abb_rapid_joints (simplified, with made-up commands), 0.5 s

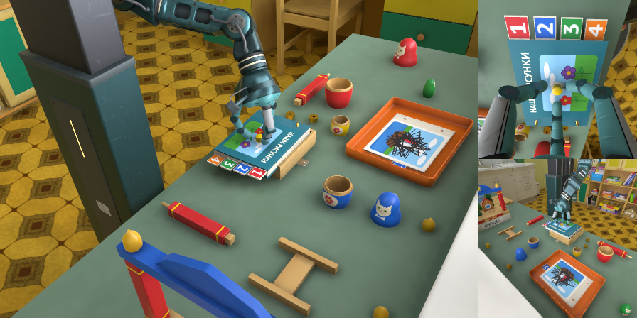R joints 71 -12 92 -35 -55 -120, 118 -267 80, 0 0 -100, 46 89 0, 38, tips 0 -27 153, 22 13 152, -25 14 153. Torso joints 837. Base. Camera -541 -765 670, 59 51 -63, 61 -79 -7
MoveAbsJ [70.8,-11.9,92.0,-34.6,-55.5,-119.6], v10, fine, tool0;
g_MoveTo 37.8;
Set_thumb [0.0,-27.3,152.7];
Set_index [22.4,12.9,152.4];
Set_middle [-24.6,14.2,153.0];
Set_torso [836.9];
Set_base [0.0,0.0,0.0];

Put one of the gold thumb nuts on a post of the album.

MoveAbsJ [57.4,-8.3,98.7,-35.0,-70.4,-116.9], v200, fine, tool0;
g_MoveTo 40.2;
Set_thumb [0.0,-28.2,152.4];
Set_index [25.0,13.7,152.1];
Set_middle [-24.6,14.6,152.3];
